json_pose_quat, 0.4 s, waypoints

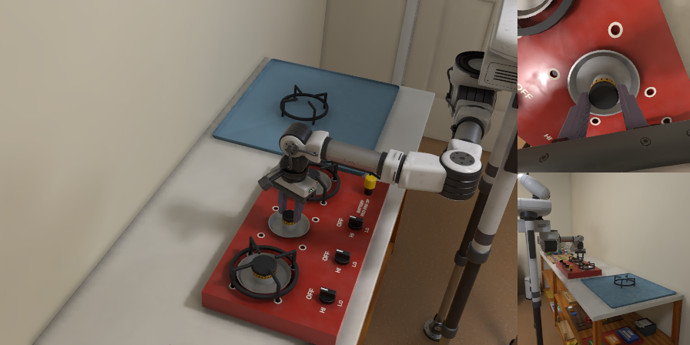R 596 383 109, 0 0 -100, 94 -35 0, 37. Base. Camera 280 1518 1164, 26 -74 -62, -93 -36 4
{"arm": {"position": [0.596, 0.383, 0.109], "rotation": [0.001, -0.820, -0.572, 0.000], "gripper": 0.037}, "base": [0.000, 0.000, 0.000]}

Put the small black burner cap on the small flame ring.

{"arm": {"position": [0.596, 0.384, 0.106], "gripper": 0.047}}
